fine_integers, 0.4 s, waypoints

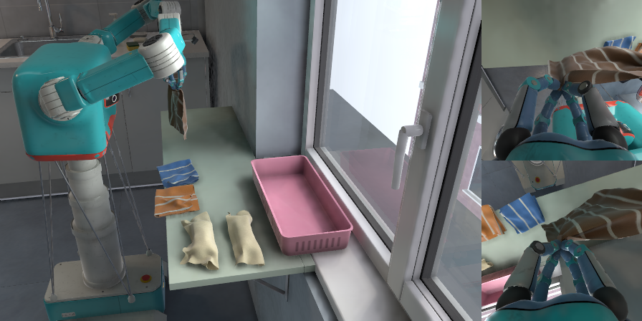R 364 -12 289, 2 16 -99, 85 52 11, 2, tips 0 -9 124, 7 0 125, 0 6 121, -8 0 124. L 357 190 287, -2 -14 -99, 73 -68 9, 1, tips 0 6 122, 13 0 119, 0 -8 123, -9 0 124. Base. Camera 376 -1494 768, 12 88 -47, 99 -14 -1
36435,-1222,28914,-14925,-26877,-2402,168,0,-926,12352,663,0,12501,0,582,12066,-752,0,12421,35703,18952,28726,27707,11886,-1060,128,0,647,12189,1275,0,11883,0,-821,12281,-901,0,12421,0,0,0

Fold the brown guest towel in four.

36433,-1228,28917,-14907,-26889,-2405,0,0,1844,10187,-3319,0,8685,0,-2339,9431,3068,0,8787,35701,18951,28731,27713,11881,-1059,0,0,-1759,10252,-1315,0,9994,0,2873,8963,2925,0,8796,-18,0,0
